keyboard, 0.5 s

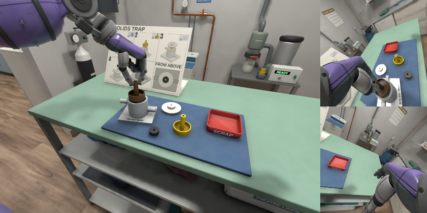R 249 108 97, 0 100 0, 73 0 68, 96, tips 15 -12 123, 21 106 124, 4 106 125, -13 107 122. L -77 182 409, 0 100 0, -92 0 -39, 2, tips 15 -34 124, 16 -58 125, 7 -44 68, -10 -40 60. Head 22 34. Camera 325, 0 56 83, 100 0 0

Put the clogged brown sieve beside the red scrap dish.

L> r26 x2 middle 0 -1 -4 ring 0 -2 -4
